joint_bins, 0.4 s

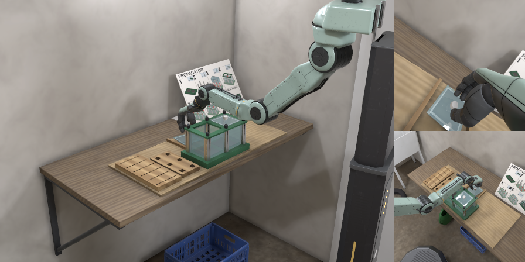R joints 19 38 56 -1 -57 1, 792 -223 927, 0 0 -100, 94 -34 0, 31, tips 20 31 149, 31 81 150, 8 82 150, -14 49 80. Torso joints 750. Base. Camera -345 1640 1913, 46 -79 -41, -86 -50 0

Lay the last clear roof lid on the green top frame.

128 128 124 127 132 129 69 128 128 128 128 128 128 128 128 128 128 128 128 128 128 128 128
